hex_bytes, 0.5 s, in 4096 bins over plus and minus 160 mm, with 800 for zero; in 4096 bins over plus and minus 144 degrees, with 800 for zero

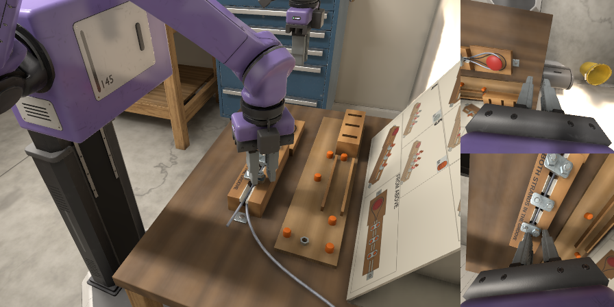R 37 411 480, 0 100 0, 98 0 19, 22. L 152 329 810, 0 100 0, 43 0 90, 20. Base. Camera 472, -3 60 80, 100 5 0

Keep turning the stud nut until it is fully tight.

8388787F77FE8014B4C92800800800800800800C93800800800
